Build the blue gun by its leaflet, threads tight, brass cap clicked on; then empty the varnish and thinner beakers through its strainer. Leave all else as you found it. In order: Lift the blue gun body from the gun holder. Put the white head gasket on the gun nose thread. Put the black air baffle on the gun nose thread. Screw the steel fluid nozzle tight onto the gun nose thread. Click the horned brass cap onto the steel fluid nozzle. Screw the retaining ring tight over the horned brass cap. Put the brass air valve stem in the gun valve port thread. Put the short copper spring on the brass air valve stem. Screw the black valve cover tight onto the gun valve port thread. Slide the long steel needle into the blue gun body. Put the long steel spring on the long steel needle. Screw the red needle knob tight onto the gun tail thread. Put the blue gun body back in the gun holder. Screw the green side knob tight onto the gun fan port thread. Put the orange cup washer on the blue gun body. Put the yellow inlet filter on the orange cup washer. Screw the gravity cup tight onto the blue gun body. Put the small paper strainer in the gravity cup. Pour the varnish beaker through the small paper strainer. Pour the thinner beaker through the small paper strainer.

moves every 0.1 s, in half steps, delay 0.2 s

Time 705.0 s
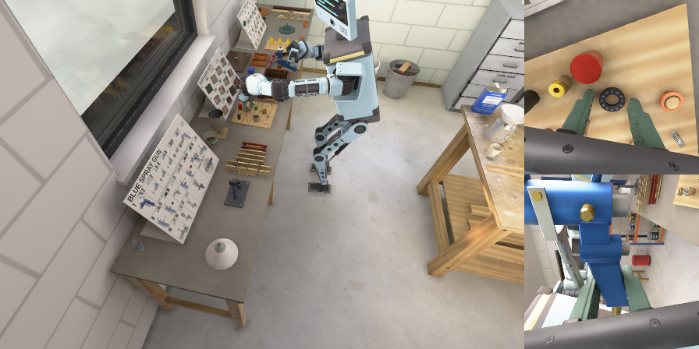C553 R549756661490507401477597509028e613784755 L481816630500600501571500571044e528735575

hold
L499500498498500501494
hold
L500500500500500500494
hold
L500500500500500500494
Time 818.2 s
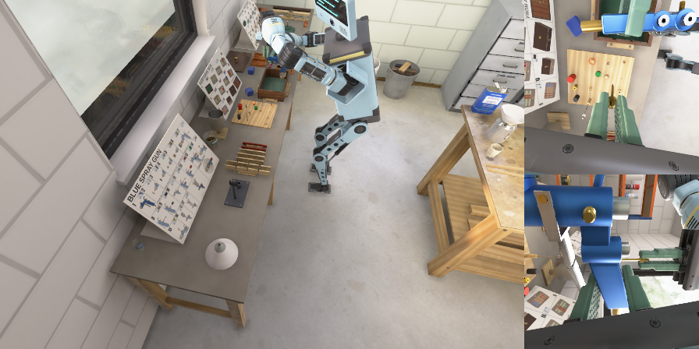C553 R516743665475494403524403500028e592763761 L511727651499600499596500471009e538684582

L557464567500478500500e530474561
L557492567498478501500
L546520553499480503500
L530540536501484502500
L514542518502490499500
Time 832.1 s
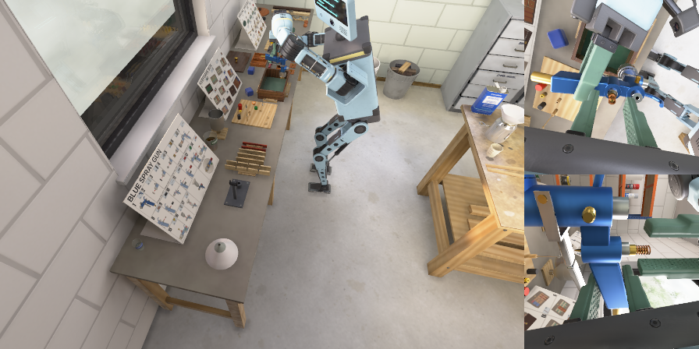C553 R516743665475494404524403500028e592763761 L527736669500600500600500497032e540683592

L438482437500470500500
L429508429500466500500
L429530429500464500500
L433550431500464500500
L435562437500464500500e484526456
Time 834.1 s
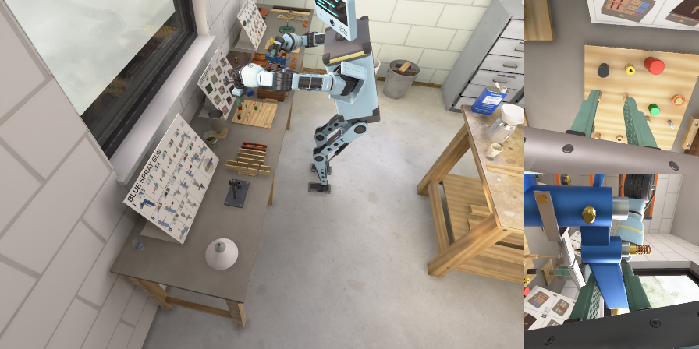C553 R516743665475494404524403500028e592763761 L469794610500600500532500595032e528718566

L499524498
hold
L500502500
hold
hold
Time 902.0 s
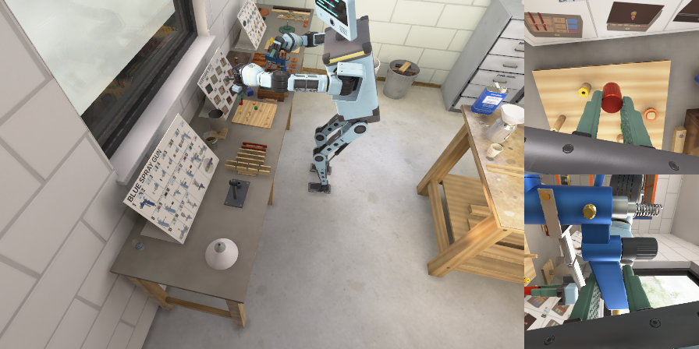C553 R516743665475494403524403500028e592763761 L471795634499600500547501588024e527725582

L551406525499468498500
L551404525502468499500
L552404527502468499500e508440494
L552406527499468498500e513438502
L552408527499468498500e515442503
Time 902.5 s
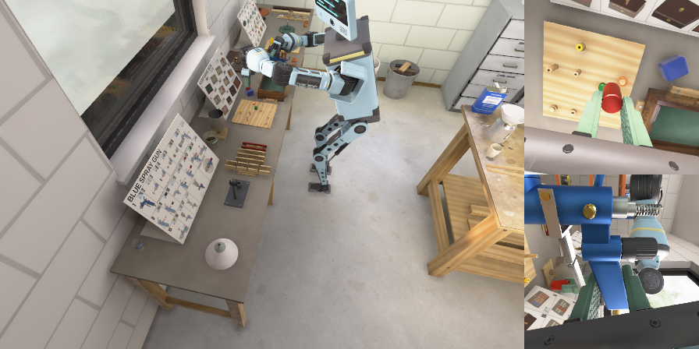C553 R516743665475494404524403500028e592763761 L484769640499600500518500598024e529709577

L552410527499468498500e514448509
L555406528500468500500e517446511
L558410529500468500500e521444514
L558410529500468500500
L559410530500468500500
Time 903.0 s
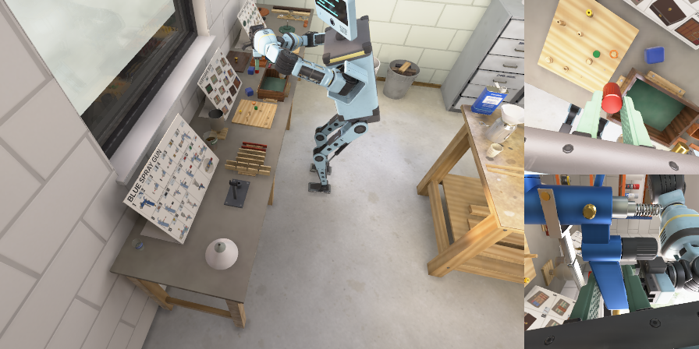C553 R516743665475494403524403500028e592763761 L498744647499600499488501599024e533693579

L561414531499468498500
L567418533499468498500
L570424536500468500500e534448527
L577442539500470500500e534454527
L584468544500470500500e530464527
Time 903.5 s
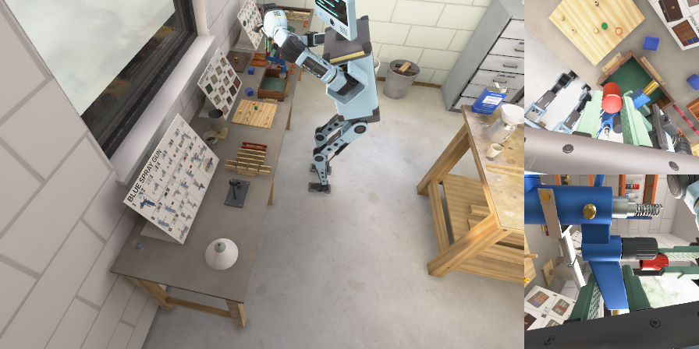C553 R516743665475494404524403500028e592763761 L517719657499600498455501589024e541680586

L577502539500472500500
L560528529500474500500
L537542519500480500500
L515538508500490500500
L503524501502496499500
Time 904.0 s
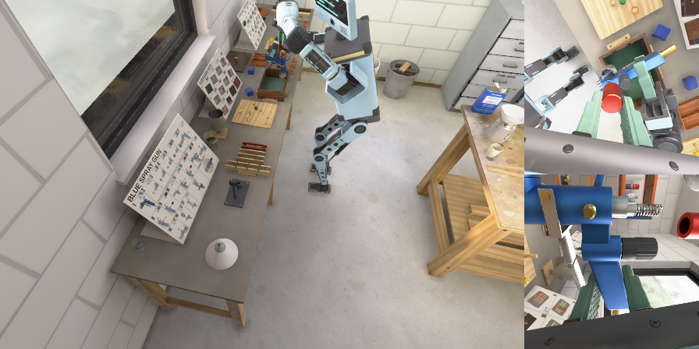C553 R516743665475494404524403500028e592763761 L533723666499600497437501577024e545675591

L500510500
L500502500
hold
hold
hold
L507504505
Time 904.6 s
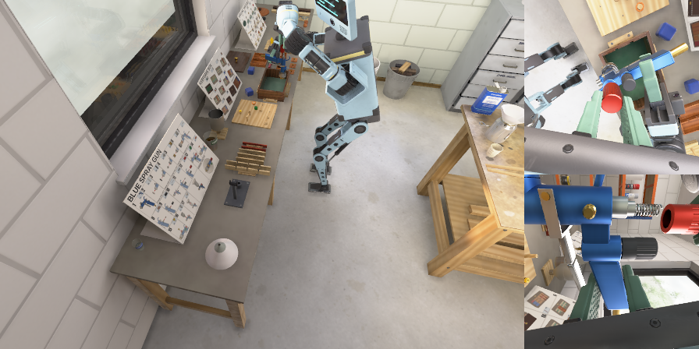C553 R516743665475494404524403500028e592763761 L533725666500600498436501577024e544676590

L514508511
L515514512
L511518508
L505524504
L501528502
L500528500e496506500
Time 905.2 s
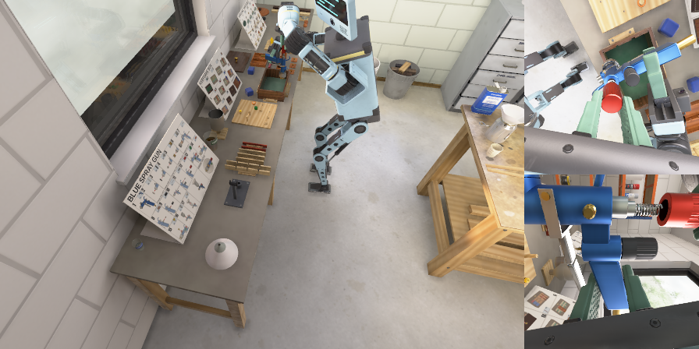C553 R516743665475494404524403500028e592763761 L536729668500600498436501577024e544677592

L500526500e497504499
L502514499
hold
hold
L500500500
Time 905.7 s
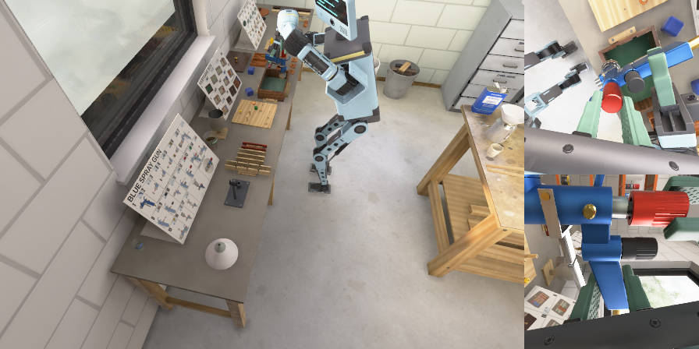C553 R516743665475494404524403500028e592763761 L536735668500600498436501577024e543678591

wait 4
L503502501
L503504501
L500506500
L499508498
L499510498
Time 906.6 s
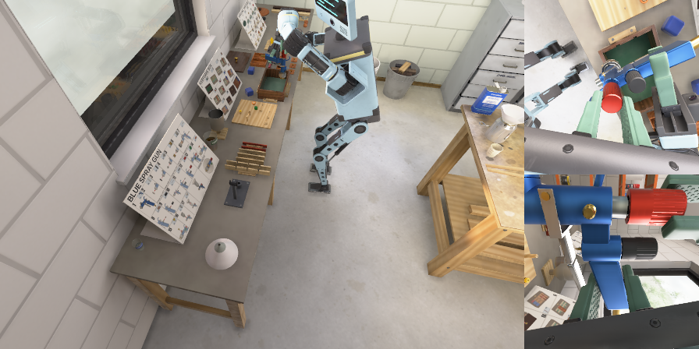C553 R516743665475494404524403500028e592763761 L537736668500600498436501577024e543679592

L500506500
hold
L500502500
hold
L500502500499506498500
L500502500499544498500
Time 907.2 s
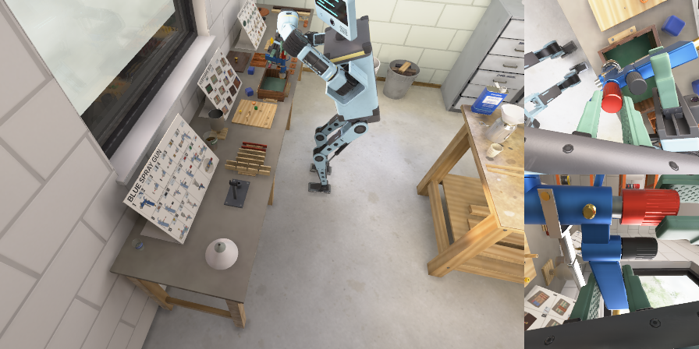C553 R516743665474494404524403500028e592763761 L537737668500600498436501577024e542679591

L500502500499584498500e487522500
L499504498499602498500
L499502498499608498500
L499502498499608498500e487524500
L500502500499608498500
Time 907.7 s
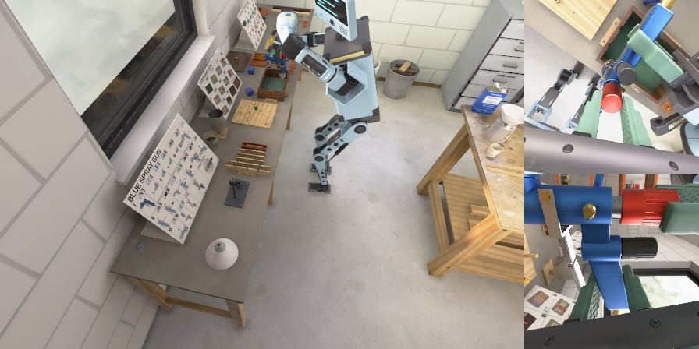C553 R516743665474494404525403500028e592763761 L537737668500600499502501600024e539685591

L500504500499608498500
L500504500499608498500e488528502
L500502500501608497500
L500502500501608497500e491520500
L500502500502606499500
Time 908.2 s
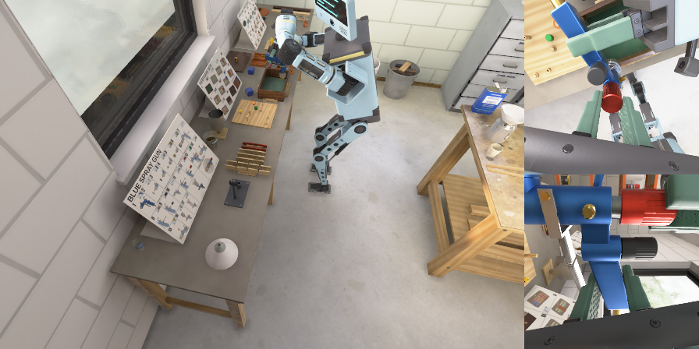C553 R516743665475494403525403500028e592763761 L537737668500600499586501552024e536692592

L500502500502608499500
L500504500499608498500
L500502500499608498500e494520505
L501502502501608497500
L502502499501608497500e498500501
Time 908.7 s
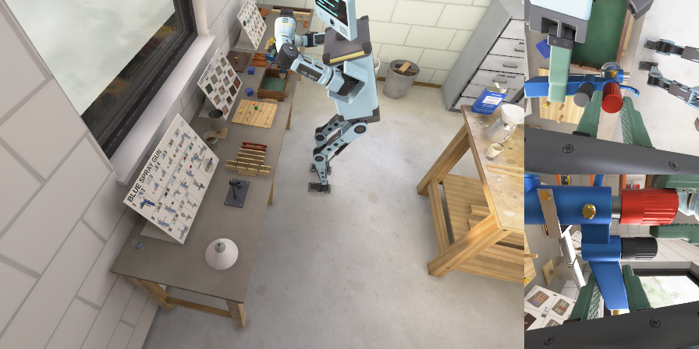C553 R516743665475494403525403500028e592763761 L536737668500600499590500456024e534697593

L500502500499608498500e502494499
L500502500499606498500
Re496500502 L502506499501606497500e498504501
L500500500501606497500e503492496
L502500499499606498500
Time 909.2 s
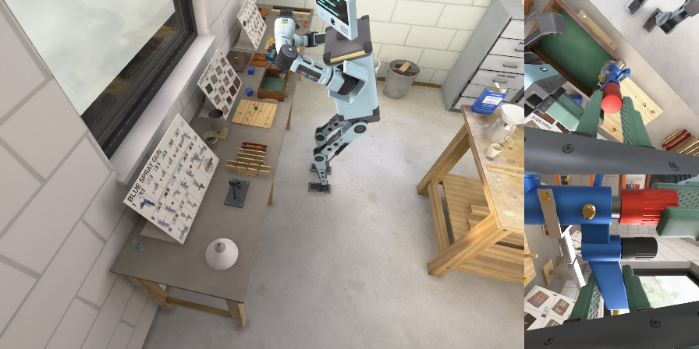C553 R516744665475494403525403500029e592763761 L537737668501600499511499401024e533698593

L503500501500606500500e501500502
L500500500501606497500e504488498
L500502500501598497500
L500502500502562499500
hold
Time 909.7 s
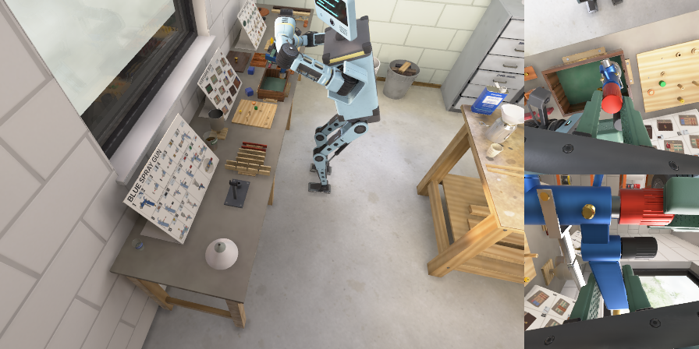C553 R516743665474494404525403499029e592762762 L537737668501600498424499435024e534698594

hold
hold
L502502499500500500510
L502502499499500498507
hold
hold
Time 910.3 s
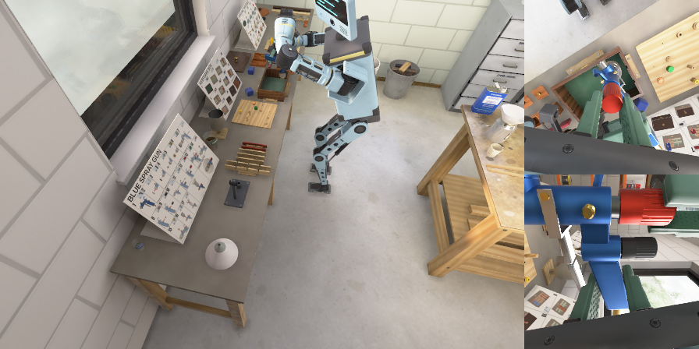C553 R516743665474494404524403500029e592762762 L537737668501600498418499443031e533699594

L500496500
L500490500
L500486500e504488495
L501486502e508478498
L501488502501476502500e512464494
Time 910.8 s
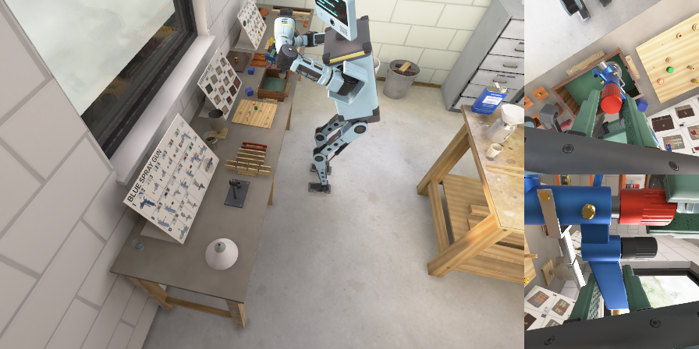C553 R516743665475494404524403500029e592763761 L537736668501600498418500443031e534697594

L501494502501432502500e511468492
L502498499501402502500
L499500498501394502500e508478494
L500496500501392502500
L500498500500392500500e513472495
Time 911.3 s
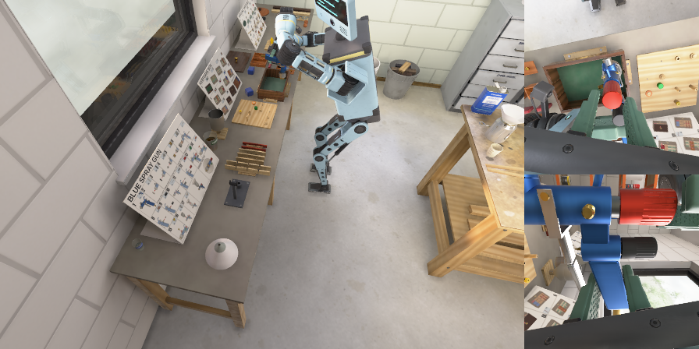C553 R516743665475494404524403500029e592763762 L537734668501600499458499409031e537690592

L500502500498394501500
L500498500499396503500
L500498500501396502500
L500500500501394502500
L502500499500392500500e515474499
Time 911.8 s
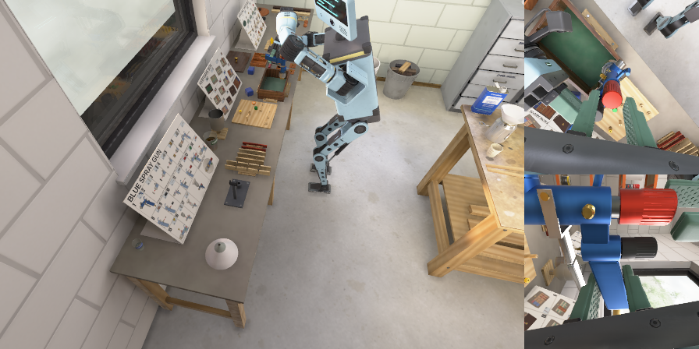C553 R516743665475494404524403500029e592763762 L537734668500600499554499416031e540684591

L503500501500392500500
L500498500499392503500
L500500500499394503500e522470502
L500498500501392502500
L500498500501392502500e525468505
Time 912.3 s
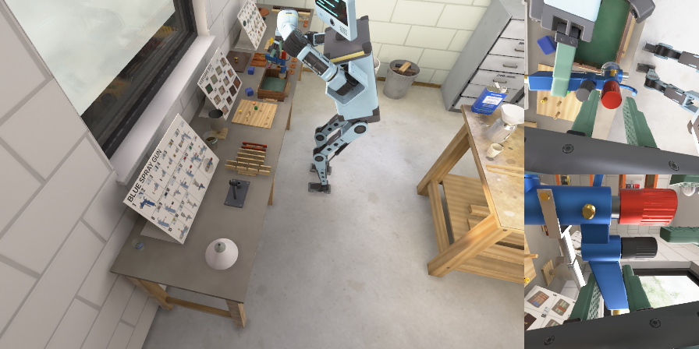C553 R516743665475494404524403500029e592763762 L537734668500600499599500511031e544677591

L500500500500392500500
L501498502501394502500e529470508
L501500502501394502500
L502498499501394502500
L502498499500398500500e513486504
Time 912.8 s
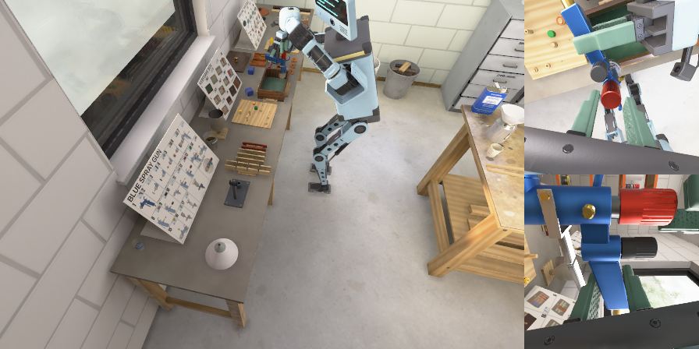C553 R516743665475494404524403500029e592763762 L536734668499600498552502585031e551669593

L500500500500398500500e507494501
L498502501501398502500e500500500
L500500500501398502500e496504497
L502498499501408502500
L501504497500444500500e497502499
